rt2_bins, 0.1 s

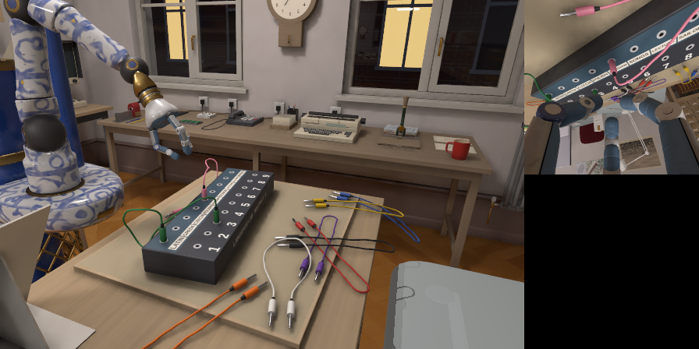R 486 110 202, 62 -3 -78, 60 66 45, 25, tips 0 -21 146, 18 10 146, -18 10 147. Base. Camera 1095 -556 478, -45 82 -36, 87 49 1

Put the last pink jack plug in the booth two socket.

0 125 130 126 103 140 141 210 128 128 128 128 128 128 128 128 128 128 128 128
